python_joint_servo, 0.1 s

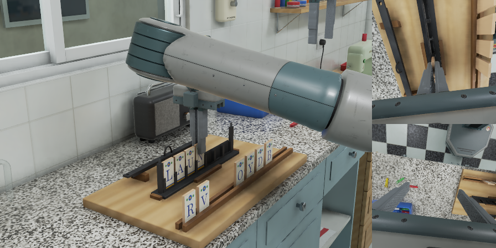R joints -10 130 29 108 -48 91 -148, 451 -401 338, 0 0 -100, 0 100 0, 128. L joints 107 22 -105 99 -76 80 -17, 594 60 93, 0 0 -100, -100 0 0, 6. Torso joints 667. Base. Camera -55 1019 531, 56 -77 -30, -82 -58 -2
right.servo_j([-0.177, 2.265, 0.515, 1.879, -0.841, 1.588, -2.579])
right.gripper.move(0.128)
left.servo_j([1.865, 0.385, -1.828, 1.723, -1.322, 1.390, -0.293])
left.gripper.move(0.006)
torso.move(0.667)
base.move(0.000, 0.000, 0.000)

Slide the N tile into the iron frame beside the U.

left.servo_j([1.863, 0.384, -1.828, 1.721, -1.323, 1.391, -0.303])
left.gripper.move(0.022)
